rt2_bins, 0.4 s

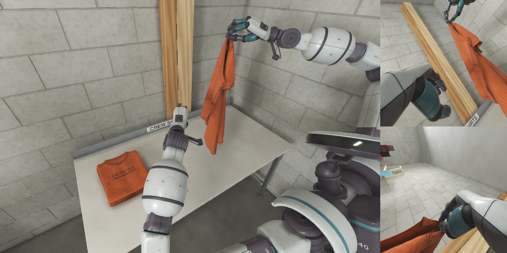R 750 7 844, 84 39 -37, 4 64 77, 0, tips 23 54 151, 31 70 154, 6 67 153. L 722 289 484, 65 -41 -64, -56 32 -76, 40, tips 21 -28 153, 30 -88 155, 6 -89 155. Base. Camera 83 660 1004, 66 -43 -61, -53 -84 2

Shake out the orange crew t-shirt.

0 130 128 136 149 136 117 255 128 128 128 128 128 128 128 128 128 114 126 90 129 139 121 168 128 128 128 128 128 128 128 128 128 128 128 128
